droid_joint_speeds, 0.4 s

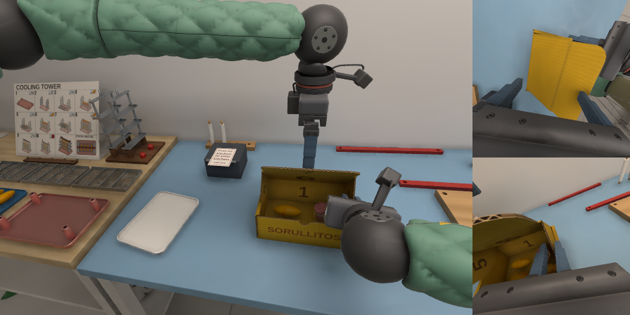R joints 85 58 -107 131 7 -69 101, 737 -225 923, 89 3 -45, -1 -100 -9, 15. L joints 103 15 -100 92 102 -83 -11, 764 -130 1035, 0 1 -100, -100 -7 0, 108. Torso joints 643. Camera 304 -144 1310, 78 30 -55, 30 -95 -9

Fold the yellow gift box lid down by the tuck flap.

[0.01, 0.05, 0.00, 0.12, 0.00, -0.07, -0.01, 0.86, 0.00, 0.00, 0.00, 0.01, 0.00, 0.00, 0.00, 0.01, 0.003]
